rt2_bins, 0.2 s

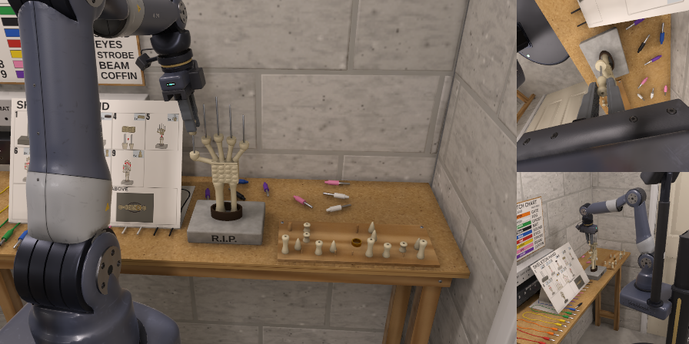R 489 15 268, 2 -16 -99, 99 16 0, 14. Base. Camera -329 -404 674, 82 28 -50, 31 -95 -1

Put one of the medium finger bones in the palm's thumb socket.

0 128 128 125 128 128 128 255 128 128 128
